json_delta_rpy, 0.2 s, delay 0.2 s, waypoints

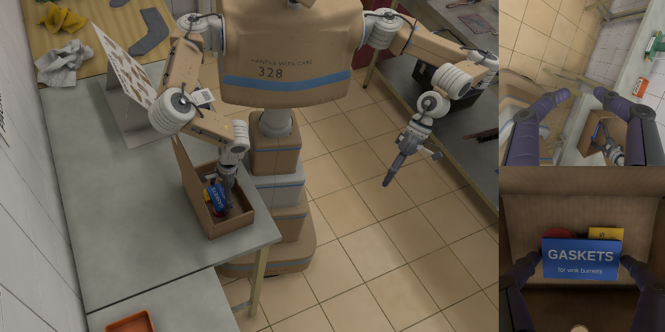R 299 -233 38, 5 -16 -99, -95 -31 0, 105, tips 0 -62 146, 0 59 146. L 428 235 258, 42 -40 -82, 59 -57 58, 30, tips 0 23 146, 0 -23 146. Base. Camera 1036 -273 1189, -59 11 -80, 12 99 5

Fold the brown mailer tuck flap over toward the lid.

{"right": {"position": {"x": -0.1, "y": -0.4, "z": 0.9}, "grip": 0.86, "thumb": {"thumb_x": 0.0, "thumb_y": -0.6, "thumb_z": 0.0}, "index": {"index_x": 0.0, "index_y": 3.2, "index_z": 0.0}}, "left": {"position": {"x": 0.2, "y": -0.2, "z": 0.0}, "rotation": {"roll": 0.1, "pitch": 0.0, "yaw": 0.0}, "thumb": {"thumb_x": 0.0, "thumb_y": 0.7, "thumb_z": 0.4}, "index": {"index_x": 0.0, "index_y": -0.3, "index_z": 0.1}}, "base": {"forward": 0.0, "left": -0.1, "turn_left": 0.0}}
